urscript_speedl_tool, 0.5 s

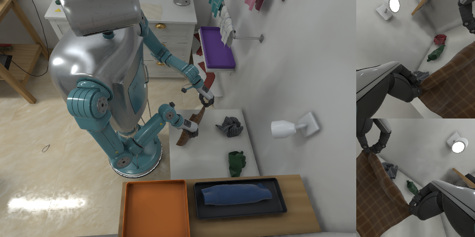R 133 887 433, 13 99 -3, 97 -13 -21, 0, tips 16 41 123, 22 53 124, 4 52 124. L 229 887 627, 12 99 -6, -89 13 44, 0, tips 14 -42 122, 20 -55 125, 5 -54 124. Base. Camera 1079, 7 86 51, 100 -8 0

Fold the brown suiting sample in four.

speedl(in_tool([-0.020, 0.063, 0.076, 0.06, 0.00, 0.00]), a=5) # right
rq_move(255) # right
set_thumb([0.000, 0.000, 0.000]) # right
set_index([0.000, 0.000, 0.000]) # right
set_middle([0.000, 0.000, 0.000]) # right
speedl(in_tool([0.001, -0.066, 0.076, -0.05, 0.00, -0.02]), a=5) # left
rq_move(254) # left
set_thumb([0.000, 0.000, 0.000]) # left
set_index([0.000, 0.000, 0.000]) # left
set_middle([0.000, 0.000, 0.000]) # left
set_base([0.000, 0.000, 0.000])
